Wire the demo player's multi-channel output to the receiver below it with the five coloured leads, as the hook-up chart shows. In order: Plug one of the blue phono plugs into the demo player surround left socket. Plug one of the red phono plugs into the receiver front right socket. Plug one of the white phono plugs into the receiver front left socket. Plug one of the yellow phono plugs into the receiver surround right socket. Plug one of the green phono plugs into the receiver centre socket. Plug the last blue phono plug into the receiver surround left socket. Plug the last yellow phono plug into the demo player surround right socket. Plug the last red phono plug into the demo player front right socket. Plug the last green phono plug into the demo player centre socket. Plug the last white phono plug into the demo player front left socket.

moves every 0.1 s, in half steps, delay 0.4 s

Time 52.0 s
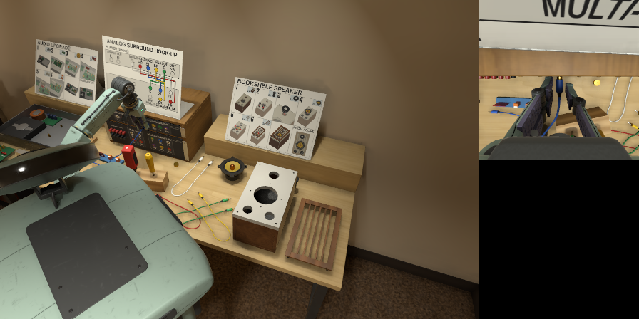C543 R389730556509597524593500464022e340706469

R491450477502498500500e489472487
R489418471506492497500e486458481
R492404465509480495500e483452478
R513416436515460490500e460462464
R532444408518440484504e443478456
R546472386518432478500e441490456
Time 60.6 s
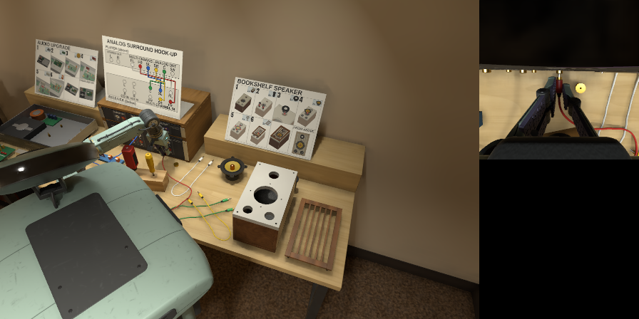C543 R412762545509596525594500465011e339716470

hold
R502500504
R500500498
hold
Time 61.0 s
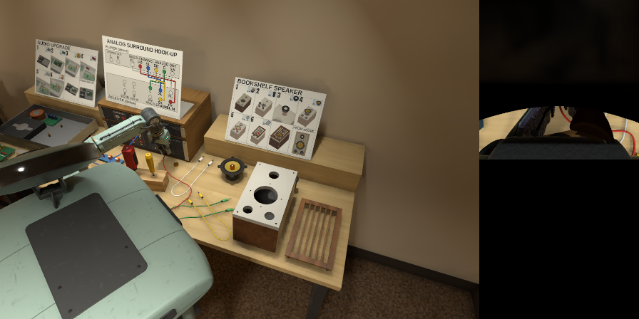C543 R413762547509597524594500465011e341716471

R500500498
R500500498500500500500
hold
R500500498500500500511
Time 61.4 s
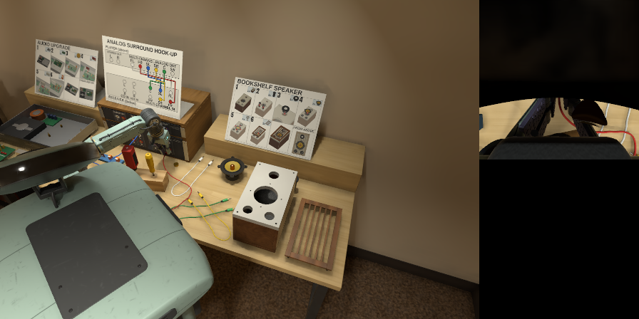C543 R413762547510596525594500465011e341716471

R500500500
hold
hold
hold
hold
